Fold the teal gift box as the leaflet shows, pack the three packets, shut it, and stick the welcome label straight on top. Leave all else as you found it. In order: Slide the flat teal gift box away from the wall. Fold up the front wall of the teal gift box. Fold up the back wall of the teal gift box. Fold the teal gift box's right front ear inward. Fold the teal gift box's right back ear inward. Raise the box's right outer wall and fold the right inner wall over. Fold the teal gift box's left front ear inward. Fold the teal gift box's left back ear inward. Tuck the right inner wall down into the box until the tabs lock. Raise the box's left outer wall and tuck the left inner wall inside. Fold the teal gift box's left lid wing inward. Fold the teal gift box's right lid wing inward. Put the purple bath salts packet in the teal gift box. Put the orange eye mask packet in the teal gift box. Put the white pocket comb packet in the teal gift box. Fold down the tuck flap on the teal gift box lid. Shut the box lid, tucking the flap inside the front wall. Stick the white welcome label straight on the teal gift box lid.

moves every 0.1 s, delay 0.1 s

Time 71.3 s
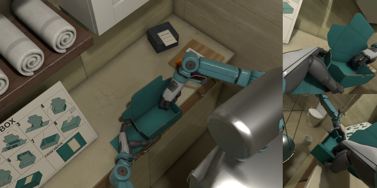C557 R518781414498600499424497435008t515535622i521557623m504559623e602743413 L486782384572533562565500424096t514514621i521387619m504388623e493760270

Rt501519493i500492497m500497499 Lt500489502m500510502
R499500499495500505500t501520492i499492497 Lt500490502i500503501
R501498500491499510500t502521492i499491497m500497499 Lt500491502m500509501
R502497501489499513500 Lt500493502i500503501
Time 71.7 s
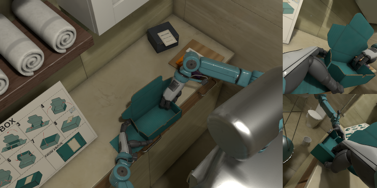C557 R518781414494600494424492435005t515537622i521556623m504557623e603743413 L486783384572533562565500424096t514513621i521386619m505388623e493760270

R502498502490500513500t502522491i500487495m500494498 Lt500492502m499511502
R501499501493500509500t502522491i499485494m501492497 Lt500490503m499512503
Rt502522490i499484493m501491496 Lt500488503i499504502
Rt502523490i499483492m501490495
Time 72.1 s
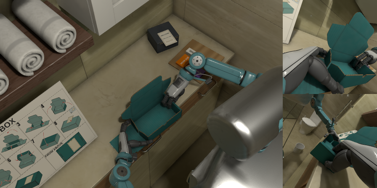C557 R518781414480596483427474437004t515539622i520557624m504558624e607745411 L486782384572533561565500424096t514514621i521387619m505388623e493760270

Ri500482492
Rt503524489m500490495 Lt500489502i500503501m499509501
Rt502525488m500489494 Lt500491502m499508501
Rt502526487i497481491 Lt500492502i500502501
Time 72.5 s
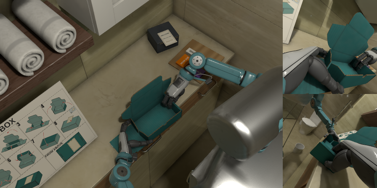C557 R518781414480596483427474437003t516539622i523557625m505558624e607745410 L486782384572533561565500424096t514514621i521387620m505388623e493760270

Lt499492502i500503501m500510502
Rt503528487i497480491m500488494 Lt499490502m500512502
Lt500494502i500502501m500506502
Rt503529485i498479489m500487493 Lt500499500i500499500m500501500
Lt500501499i500499499m500499499
Lt500501499i500498499m500498499
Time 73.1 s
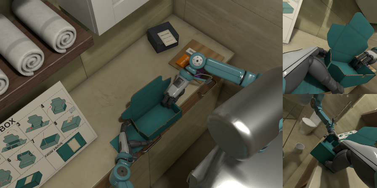C557 R518781414480596483427474437003t515539622i521557625m504557624e607745410 L486783384572533561565500424096t514515621i521385619m505388623e493760270

Lt500502498i500498498m500498498
Lt499503499i500497498m500498498
Lt500509496i500493495m499492494
Ri496479490m502486492 Lt499509496i500495496
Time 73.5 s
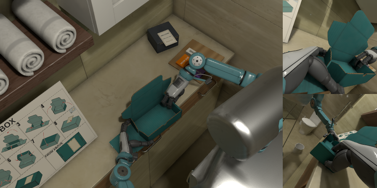C557 R518780414480596483427473437003t516539622i524557625m503557624e607745410 L486783384572533561565500424096t514518619i522382617m505385620e493760270

Lt500507496i500498499m499495496
Lt499504497
L497500498t501502499
L492499494t501501499
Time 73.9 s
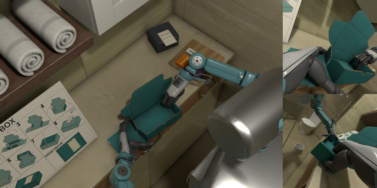C557 R518780414480596483427473437003t516540622i520557625m504557624e607745410 L486783384572533561565500424096t514526615i522378614m504378616e493760270

L487499490499502502500
L483497487496505505500
L484495485493508508500
L491494482491510510500
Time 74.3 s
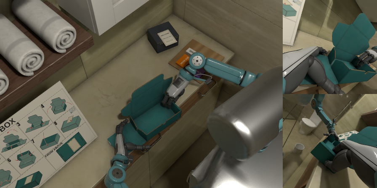C557 R518780414480596483427473437003t515540622i520557625m504557624e607745410 L482782380573537558562500422096t515527614i521379615m504378616e489758268

Rt503528486i500478489m500486491 L499491481490509510500
L502489481489509510500
L503487482489509510500
L504485485489509510500
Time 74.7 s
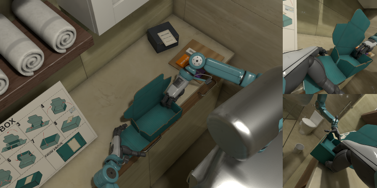C557 R518780414480596482427473437003t513539622i519556624m501558623e607745410 L480779371573557539550495414096t514527614i521379615m504378615e477751261

Ri501480491m504484491 L505482488489509510500m500501501
L505481490488509510500
L504484492490507508500m500502501
Rt507531485i500483492m505484491
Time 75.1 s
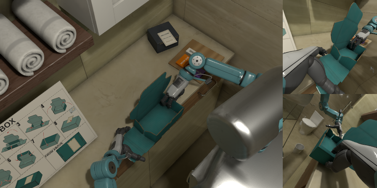C557 R518780414480596482427473437003t512538623i519554624m500558623e607745410 L482773366568570522541488410096t514527614i521379615m504377616e471747262

L501498499499501501500
Lm501502500
Lm501502500
L500500500
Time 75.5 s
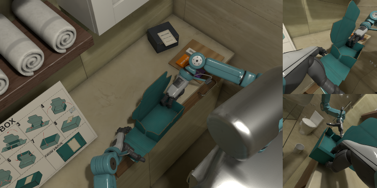C557 R518780414480596482427473437003t512537623i521554624m501558623e607745410 L482771364566573517539485409096t514527614i521379615m504379616e469745263

hold
Rt508531484i499485492m504483490 L500499499
L501499498
hold
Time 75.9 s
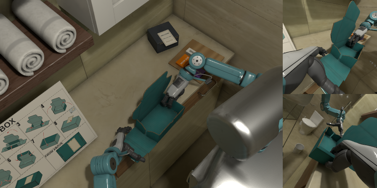C557 R518780414480596482427473437003t514537623i523554624m507557623e607745410 L482771364566573517539485409096t514527614i521379615m505379616e469745263

Ri496484492m496486492 L500500500m499499500
hold
hold
R499499500t507531485m499485491 L511484503500498507500t501498502i500504503m500502502
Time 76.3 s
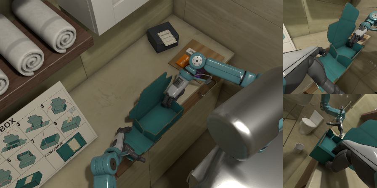C557 R518781414480596483427473437003t513538623i518555624m506556623e607745410 L482771364566573517539485409096t514527614i521379615m504379616e469745263

L523471508500496513500t501493504i500509506m500508505
L536476514500495515500t501488507i500514508m500512508
R500500501 L543489520499495515500t500490506i500514507m500512507
R498500502500499500500 L547496523499494515500i500513505m500512505
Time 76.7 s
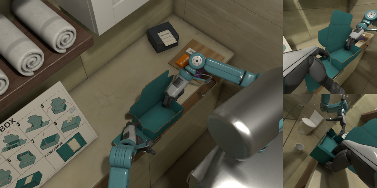C557 R518780414480596483427473437003t513537623i519554624m509556622e607745410 L493763368551584519546492412096t515519619i521389622m504387622e469747268

R496500503500497500500t508533484i501485493 L546497524500492515500t500497502i500511503m500512502
R495500504500496501500 L538498522500492512500t500495502i500508501m500511501
R494499504500496501500 L528499519500493510500t500490503i500506500m500511500
R494499504500496500500t508532483m496485491 L523501517499493508500t500489502i500504500m500505500
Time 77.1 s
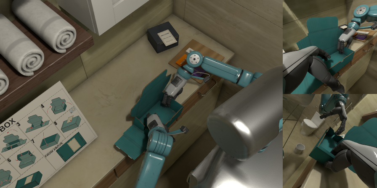C557 R516780415480596482430473433003t514537623i521554624m509556622e603744412 L510762379530592523557502418092t515511623i521404625m504404625e483755290

R493499505500495500500 L524502519499492508500t500491501i500504500m500504500
R492500506500493500500 L528505529499490510500e530498541
R490501507500492500500 L532508539498489512500t500495500e530489551
R491500507500493500500 L530509540498490513500i500503500m500502500e523481553
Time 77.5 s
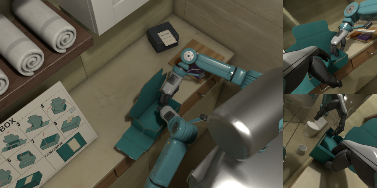C557 R513780417482596480436473428003t514537623i521554624m509556622e598743413 L520764389517596524566507425079t515502624i521408625m504407625e492755301

R494499504500496500500 L524508534498492511500t500490501i500507501m500504500e516477547
R497500501500498500500t509532484i499485492m496484490 L513505520499495507500t500499500i500499500m501500500e508484528
Lm500499500
L500500500
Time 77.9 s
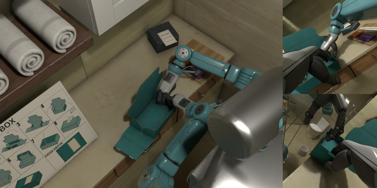C557 R511780419483596479440473425003t515537623i519555624m507556622e592741415 L527767401501598522572515432071t515496625i521410626m504409625e499747320

R500499500i501482491m499487492 Li500499500
Rt503530485i502479490
Ri502477489
Rt501528485m501490494
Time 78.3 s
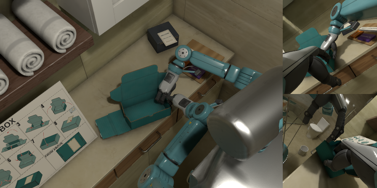C557 R511780419483596479440473425001t520540623i517558625m504553621e591741415 L527767401501597522572515432075t515498624i521408626m504408625e499747320

R501500500
Rt499529485m502492495
hold
hold
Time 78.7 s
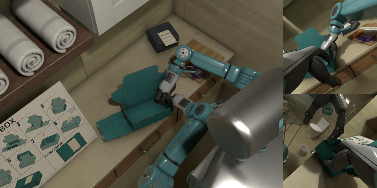C557 R511780419483596479440473425001t521539623i520558625m505553620e592741415 L527767401501597522572515432075t515498624i521408626m504408625e499747320

R500500500501494500500t497529485i499478489m500490494 L500499500
R499501500503488499500 L500498500e495496503
R498501500504485499500 Le492494505
R498501501504485499500t495530485i496481491m497488493 L499498501
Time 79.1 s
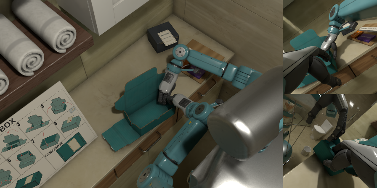C557 R511780419486597480449476418002t522538623i524557625m509554621e589739415 L527766401501597522572515432075t515498624i521408626m504408625e498746320

R499501501504485499500 Le494495504
R499501501504485499500 L500499501e493494505
R499501500504485499500t495530484i501480490 Le492494504
R498501500503486500500 L499501500
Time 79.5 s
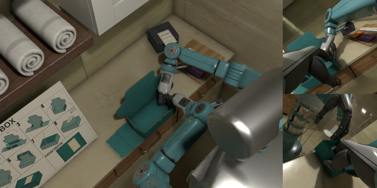C557 R511781419491598483468481407001t521538623i518556624m507552621e581735417 L527766401501597522572515432075t515498624i521408626m504408625e496744322

R499502500502491500500 L500502500e494496502
R500504500t494531484i496484493 L500503501e494495503
R500506500i495487494 Le495496502
R500507500t494532484i496485494
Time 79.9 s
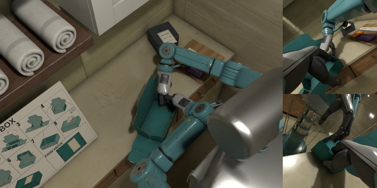C557 R510781419493599485478484404002t520537623i522556624m509554621e576732417 L527767401501597522572515432075t515498624i521408626m504408625e493742324

Rt495531484i499482491 L499500500
hold
R500507500t494530485i498483492
Ri495486493
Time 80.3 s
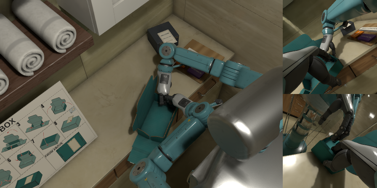C557 R510781419493599485478484404002t521538623i526556624m509554621e576732417 L527767401501597522572515432075t515498624i521408626m504408625e493742324

hold
hold
Ri498483492
L499500502
hold
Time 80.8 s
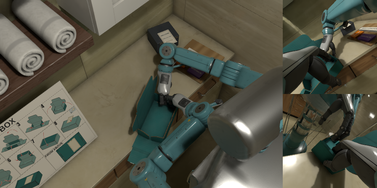C557 R510781419493599485478484404002t520538623i523556624m509555621e576732417 L527767401501597522572515432075t515498624i521408626m504408625e493742324

hold
Rt493530485i497484493
hold
hold
R500503500499502500500 L500501502500498500500
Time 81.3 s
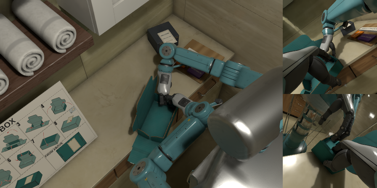C557 R510781419493599485478484404002t520538623i523557624m509555621e576732417 L527766401501597522572515432075t515498624i521408626m504408625e493742324

R500500500499505500500 L501501503500497500500e501496505
R500500500500509500500 L500500502500499500500e495493505
R499500500500512500500 L498499500500502500500e490493503
R499500499499513500500 L497500498500504500500e487494500
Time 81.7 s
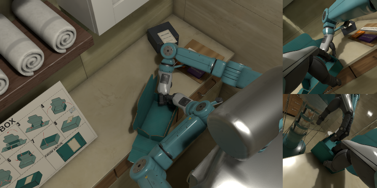C557 R510781419492599486472484405003t519537623i523556624m509555621e578734417 L527767402501597522573515433075t515498624i521408626m504408625e493740325

R499500499499513500500 L497500498500504500500e488494500
R500501500500511500500t496532484i498487494m496486492 L499500500500501500500e493494502
R500501500500507500500 L501500500500498500500e499495505
R500501500500504500500 L501500501e501497504
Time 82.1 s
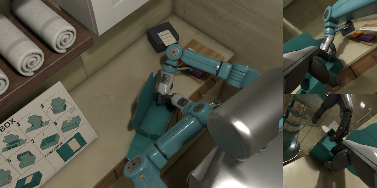C557 R510781419490599487456484412003t516537623i523555624m509555621e584737417 L526767402501597523570515430075t515498624i521408626m504408625e488738326

Le501499502
hold
hold
Rt498532483i497488495m496484491
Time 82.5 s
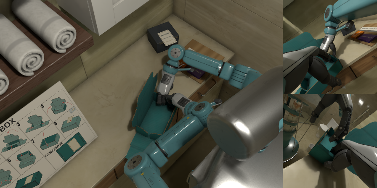C557 R510781419490599488453484413003t516537623i523554624m509555622e586737416 L526767402501597523571515432075t515498624i521408626m504408625e489737327

hold
R499501499501503499500 Le498497501
R499501499502507497500i499485493m500487493 L499501500
R499501499502509497500 L498501500500499500500e495494503
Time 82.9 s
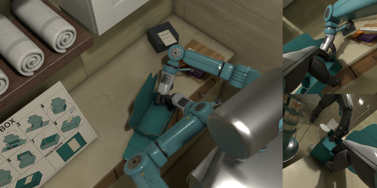C557 R510781419490599489451485414003t514537623i521555624m504556622e586738416 L526766402501597523571515432075t515498624i521408626m504408625e488737327

R499501499503509497500 L498500500e495493504
R499501499503509497500t501531484i498486493m499485491 Le496495503
R499501499503509496500 L499500500
R499501499502509496500
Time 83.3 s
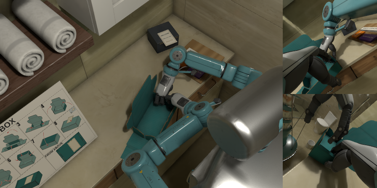C557 R510781419494600494440491420003t514538623i522555624m507557622e589739416 L526767402501597523572515432075t515498624i521408626m504408625e487734328

R499501499502509497500 L498500501
R500503499502506498500 L498500501
R500504499
R500504500t504531484m499484492 L499500500
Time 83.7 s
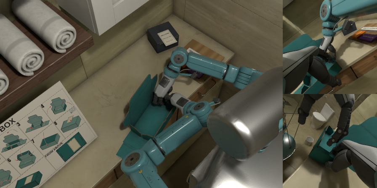C557 R509781418497600498431497428003t513537623i521554623m506557621e591740415 L525767402501597523572515432075t515498624i521408626m504408625e486734328

hold
hold
Rm497483491 L504507505500493500500
L508514508500487500500
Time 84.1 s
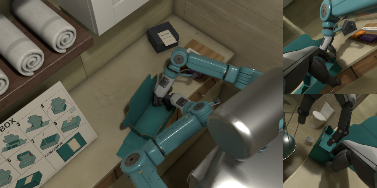C557 R509781419498600498431497428003t513537623i521554623m509557621e591740415 L525767402501597523572515432075t515498624i521408626m504408625e486734328

R500504500 L507515506500490500500
Rt506532484m500485493 L502513501500496500500
Rm501486493 L498512498
L496516497
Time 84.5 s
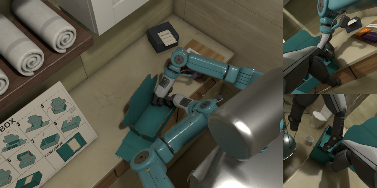C557 R509781418498600498431497428003t512537623i521554623m505557622e591740415 L527771404498597524580516442076t515498624i521407625m504408625e494736330

Rt507532484m498484492 L495519496
L494521496
Rm497483491
L493519499i497505501
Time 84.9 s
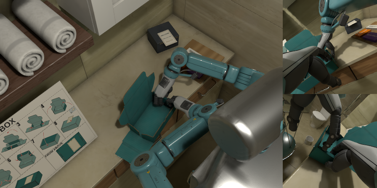C557 R509781419497600499431497428003t513538623i521554623m510557622e590740415 L527772403496596527579520442077t515498624i523404625m504408625e493738328

Li496508501
Rt509532484i499487494m500486493 Li496512502
Rm502487494 Li497515502
Li498518503
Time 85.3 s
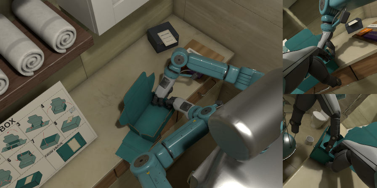C557 R510781418498600498431497428003t511538623i521554623m502557623e591740415 L526773403495596528579521443081t515499624i521398623m504408625e493738328

Li499519503
Rt510532484i500486494m500485492 Li499520502
R499503500 L498508499i500521502
R500504499 L498497499i500523502e496495503
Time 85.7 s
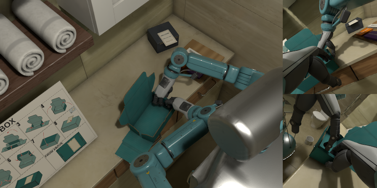C557 R510781418498600499431497428003t512538623i521555624m505558623e591740415 L526774403495596528580521443080t515499624i520400624m504408625e493738328

Ri498489495m502487493 L499490499i499523502e496493505
L500487500i500515501e498494504
L502491503498501498500i501495500e501495503
L504498507499502499500i501487499e504496504
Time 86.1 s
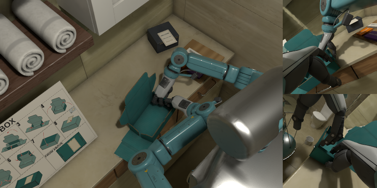C557 R510781418498600498431497428003t512538623i522555624m502558623e591740415 L526770402497597523580516442068t515499624i520422626m504408625e492736329

L505505508i501487499
Rt511531484i498487495m503486493 L503510505
L499512500
Ri498487494m502485492 L497512497
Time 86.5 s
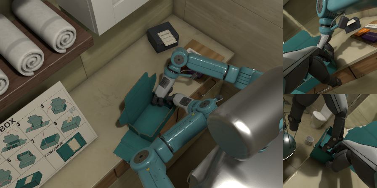C557 R510781418498600498431497428003t513538623i522555624m503558623e591740415 L527771405498597523579515441075t515499624i521409625m504408625e493736330

R501504499i498486493m500483490 L496514495i499499500
L495517496498500499500
L494518496
hold
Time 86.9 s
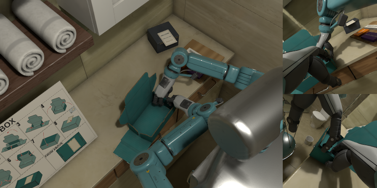C557 R509781418497600499431497428003t513538623i522555624m506558623e591739415 L528773404498597526578518440077t515499624i523406625m504408625e493737329

Li496503501
L493516499i496505501
L493516499i495505502
Li495506502
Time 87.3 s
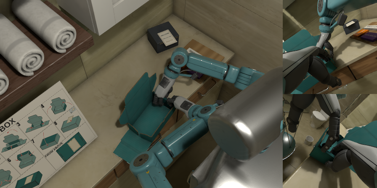C557 R509781418497600499431497428003t513538623i522555624m507558623e591740415 L528773404497596528578520440077t515499624i524404625m504408625e493737328

Li495507502
Rt511531484 L493515499i495507501
L493508500i494508501
R500505500 L494500501
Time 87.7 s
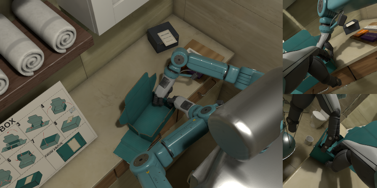C557 R509781418497600499431497428003t513538623i522555624m507558623e591740415 L528773404497596528577520440077t515499624i523405626m504408625e493737328

L494495500i494508500
L495494497
L496497498498501499500e493497500
L497503498499503499500i498501499e492498498
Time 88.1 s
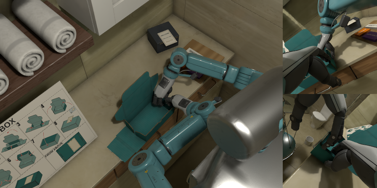C557 R509781418498600498431497428003t516539623i522557624m507558623e590740415 L526771403499597523578516440073t515499624i518413626m504408625e492736329

L497509499i500496499
L497513498i501495500
L497518497i502495500
L495521497i502495500
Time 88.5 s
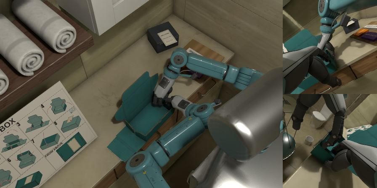C557 R509781418497600498431497428003t516539623i522557624m507558623e590740415 L526771403499597525576517438074t515499624i518411625m504408625e490736328

L494523498i502495500
L494524499i502497501
hold
Li498507502
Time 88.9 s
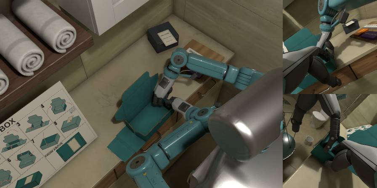C557 R509781418497600498431497428003t516539623i522557624m507558623e590740415 L526774402497596528576520438080t515499624i524399624m504408625e490738327

Li497510502
Li496512502
Li496514502
Li495515502
Li495516502
R501506501 Li495517502
R501507501 L495516500i495519502
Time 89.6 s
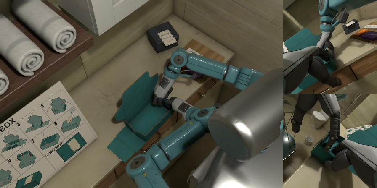C557 R509781418497600498431497428003t516539623i522557624m507558623e590740415 L526774402497596528576521438079t515499624i524401624m504408625e490738326

R501508501 L497511501i495520502
R500510500 L500502503i495521502
L502495504i495521502
Rt504531483i498479490m498490497 L502491502i496520501
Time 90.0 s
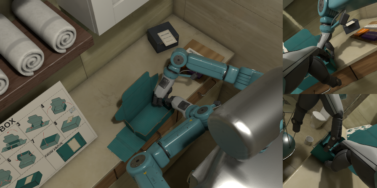C557 R509782418497600498431497428003t516539623i522557624m507557622e590740415 L525772403497597526576519438076t515499624i521407626m504408625e490737327

R501510500 L499490498497504498500e492494502
L493491493498511499500i499505500m502500500e478494494
R500510500 L491494492499511499500i502490500m501500500e476496491
L495498496500506499500i503486499
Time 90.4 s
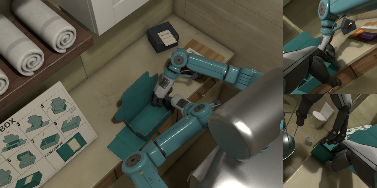C557 R509782418497600498431497428003t515540622i521557624m504558624e591740415 L525769401501597523570515431068t515499624i518423626m504408625e487735328

L499500500i503487499
hold
hold
L497505499
